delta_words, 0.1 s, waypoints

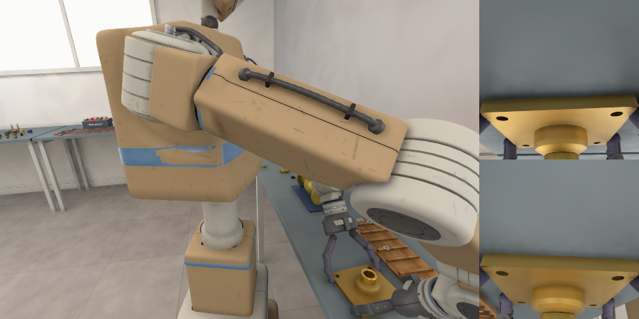R 290 491 395, -14 79 60, -97 0 -23, 116, tips 0 -66 146, 0 67 145. L 268 490 484, 14 79 -60, 97 0 23, 115, tips 0 66 146, 0 -66 146. Base. Camera 504, -2 34 94, 100 5 0

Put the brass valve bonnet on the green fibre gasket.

R left 1 down 2 near 1 tipnear 1 close 18t500532503i500448499 L down 1 tipaway 0 close 17t500467502i500550499 B500500500
